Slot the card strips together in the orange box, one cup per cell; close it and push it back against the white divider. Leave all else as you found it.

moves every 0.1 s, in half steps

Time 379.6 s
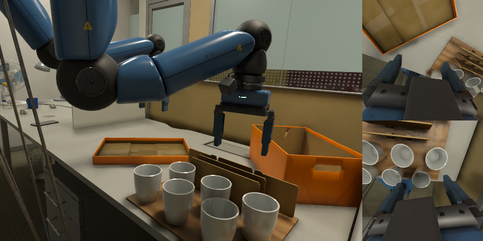C512 R536542372500600500588500453094e466506343 L476538465500600500588500453094e411492421

R500500500500500500460 L500500500500500500460
R498500519500496500460 L485508496500506500460
R498500546500490500460 L460518491500512500460
R495500572500484500460 L433532486500520500500
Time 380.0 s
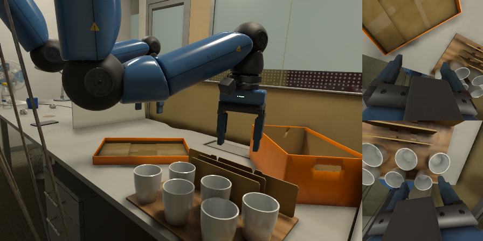C512 R536542379500600500591500458063e467506344 L471540464500600500585500447084e407494419

R494502592500480500470 L415542481500526500460
R493502604500478500500 L407546479500528500463
R494500605500478500500 L405546479500528500500
R495500605503478501500 L407546479500528500500
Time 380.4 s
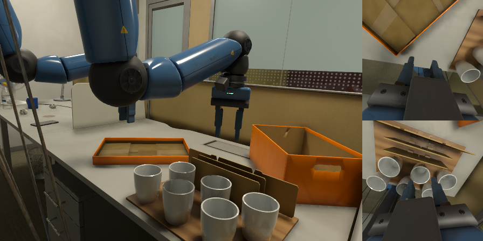C512 R534543402500600499596500473040e475505350 L450551459500600500571500430040e391502410

R495502605503478501500 L407546479500530500500
R494502605502478499500 L407546479501530502500
R494502605502476499500 L407546479501528502500
R494502605500476500500 L407546479500528500500
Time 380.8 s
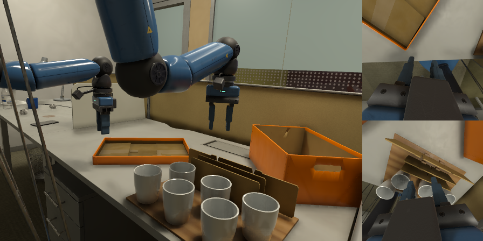C512 R533543425500600500600500491040e482502363 L430561454500600500554500416040e375506398

R495502605501478502500 L407546479500528500500
R495502605503478501500 L420540481501524502500
R495500605502478499500 L439530485501520502500
R495500603502478499500 L464518491500512500500
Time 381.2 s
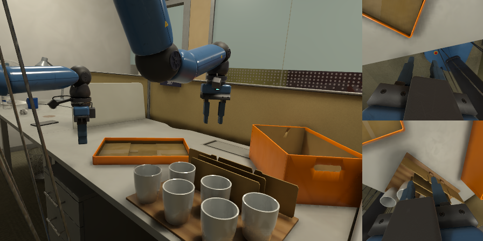C512 R531544448500600500600500508040e489495379 L414569450500600500539500408040e366505387

R496502602502478499500 L487506495
R496502589500480500500 L497500499
R496500569501484502500
R498500541503492501500 L500500500
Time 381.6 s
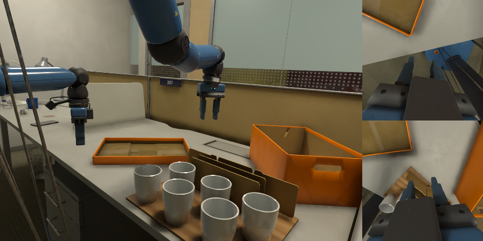C512 R530544466500600499598501521040e493485394 L413569450501600500538500408040e365505386

R501498515
hold
hold
hold
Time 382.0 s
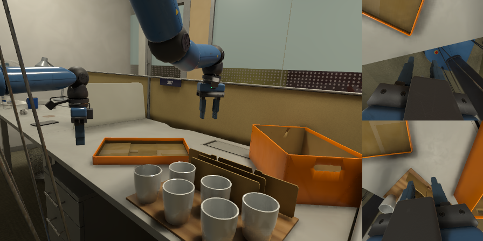C512 R530544467500600500598500521040e493484396 L413569450500600500538500408040e365505386

hold
hold
B504499497
B510497491
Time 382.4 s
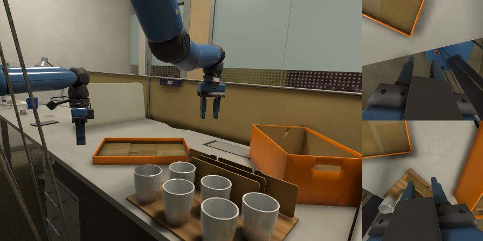C512 R531544467500600500598500521040e494484396 L414569451501600500538500407040e365505386

B516495485
B521494480
B526493475
R504504503 B530491472
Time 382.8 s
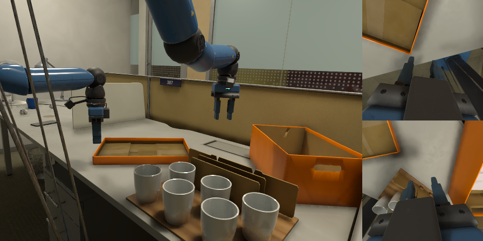C512 R546544466500600500599500514040e502484397 L428569457501600500532500405040e374505396

B532490470
B533490469
B533490469
B531490470
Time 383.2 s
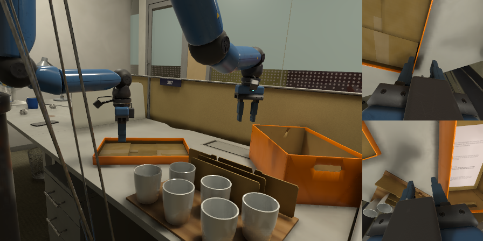C512 R568544463500600500600500504040e518484399 L450569466500600500522500403040e389505409

B528491473
B525493476
B521494480
B516496485
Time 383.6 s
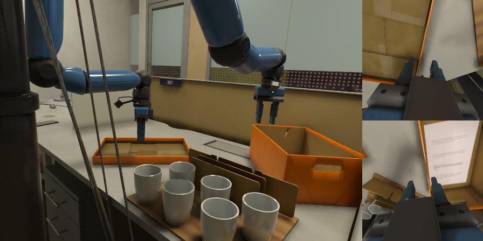C512 R583545459500600500600500497040e529484399 L466569470500600500515500401040e402505419

B509498491
hold
L496498497500500500500
hold
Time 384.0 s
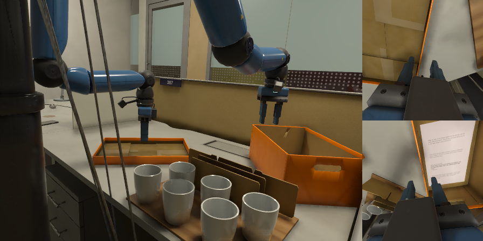C512 R585544458500600500600500496040e532484399 L467569471500600500514500401040e405505421

hold
L501500502
hold
hold
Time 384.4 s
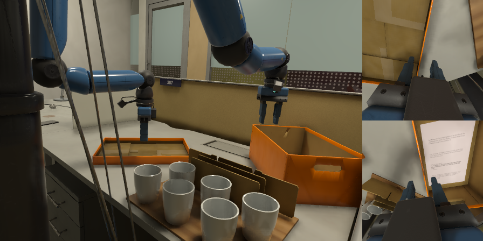C512 R585544458500600500600500496040e532484398 L468569471500600500514500401040e405505421

hold
hold
hold
R500504500 L500506500
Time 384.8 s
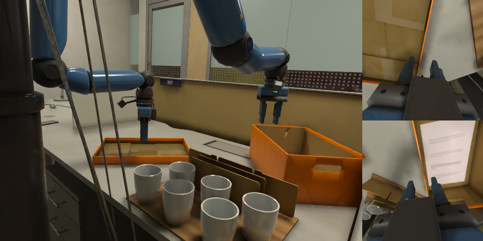C512 R585544458500600500600500496040e532484399 L467569471500600500514500401040e405505421

R500520500e500518500 L500520500e500518500
R500534500e500536500 L500534500e500536500
R500540500e500544500 L500538500e500544500
R500530500e500536500 L500530500e500536500
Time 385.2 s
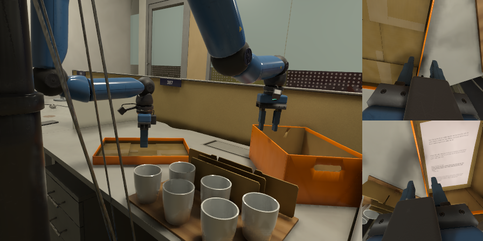C512 R585552458500600500600500496040e532490399 L467577471500600500514500401040e405511421

R500516500e500520500 L500516500e500520500
hold
hold
hold
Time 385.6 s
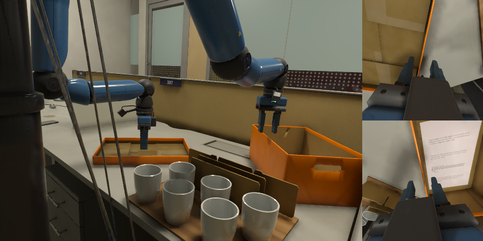C512 R585553459500600500600500496040e532493399 L467578471500600500514500401040e405514421

hold
L503518501
L504538503
L503550501
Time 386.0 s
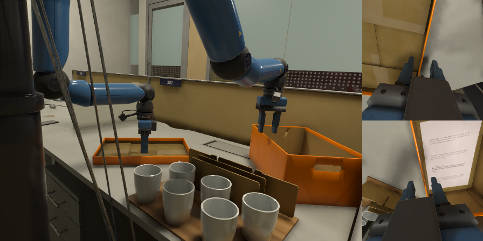C512 R585553459500600500600500496040e532493399 L468584471500600500514500401040e406514422

L503554501
L500548500
L500536500
L500518500
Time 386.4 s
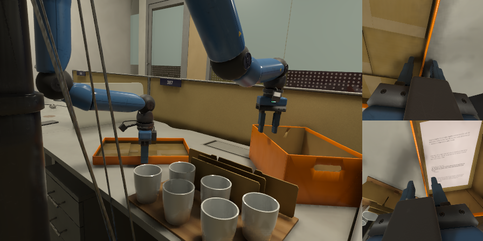C512 R585553459500600500600500496040e532493399 L468593471500600500514500401040e408514423

hold
hold
L500498500500500500460
hold
L500500500
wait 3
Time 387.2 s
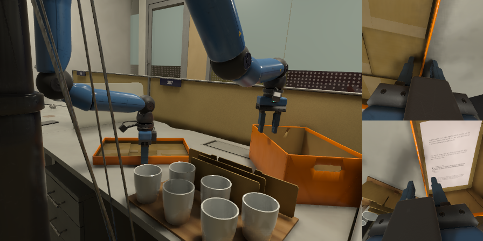C512 R585553459500600500600500496040e532493399 L468593471500600500514500401040e408514423

hold
hold
hold
hold
